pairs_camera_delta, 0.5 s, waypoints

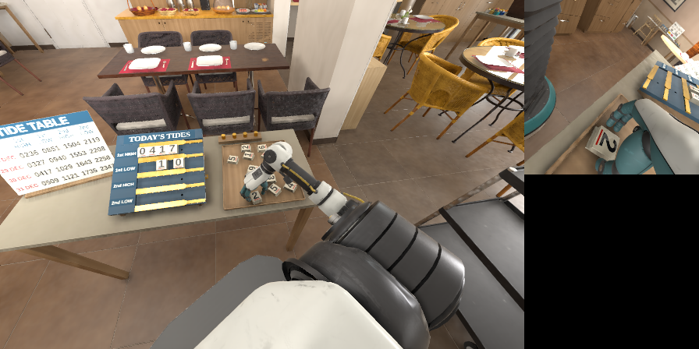R -27 86 754, -2 62 78, -91 31 -26, 50, tips 15 14 124, 24 79 125, 6 79 125, -10 40 66, -21 39 59. Base. Head -40 50. Camera 674, 2 -62 -78

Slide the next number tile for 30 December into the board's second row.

position x=-1 y=+7 z=+9 rotation rx=+0.3 ry=+0.1 rz=+0.6 grip=+1 thumb thumb_x=+0 thumb_y=-1 thumb_z=+0 index index_x=+0 index_y=+0 index_z=+0 middle middle_x=+0 middle_y=+0 middle_z=+0 ring ring_x=+0 ring_y=+0 ring_z=+0 little little_x=+1 little_y=+0 little_z=-1 | base forward=+0 left=+0 turn_left=+0.0 | head pan=+0.1 tilt=-0.1
